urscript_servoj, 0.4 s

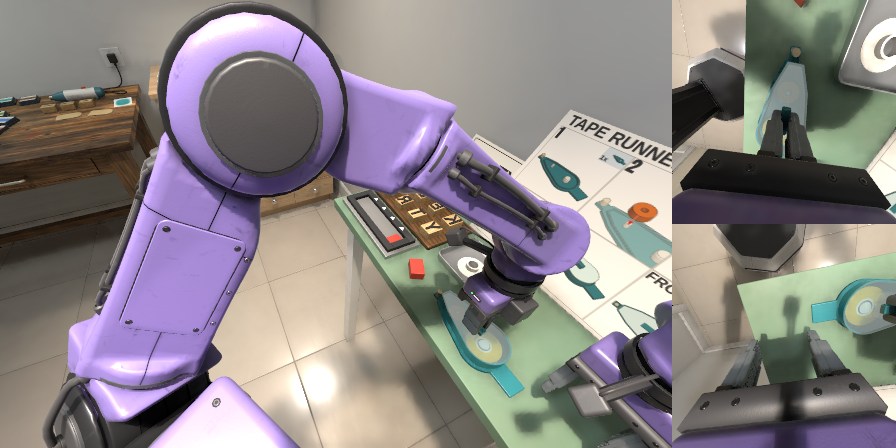R joints 130 49 65 126 85 97 -111, 383 -147 63, 0 0 -100, 49 87 0, 65. L joints 151 -8 36 99 4 -63 -60, 442 -2 44, 0 -1 -100, 87 -50 0, 11. Torso joints 571. Base. Camera 116 49 491, 58 43 -69, 60 -80 0
servoj([2.2703, 0.8584, 1.1293, 2.1995, 1.4782, 1.6957, -1.9427]) # right
rq_move(79) # right
servoj([2.6425, -0.1314, 0.6287, 1.7288, 0.0693, -1.1023, -1.0415]) # left
rq_move(226) # left
set_torso([0.571])
set_base([0.000, 0.000, 0.0000])

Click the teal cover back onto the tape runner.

servoj([2.2678, 0.8547, 1.1290, 2.1947, 1.4789, 1.6952, -1.9443]) # right
servoj([2.6177, -0.1433, 0.6176, 1.7392, 0.0489, -1.0556, -1.0540]) # left
rq_move(255) # left
set_base([0.000, 0.000, -0.0001])
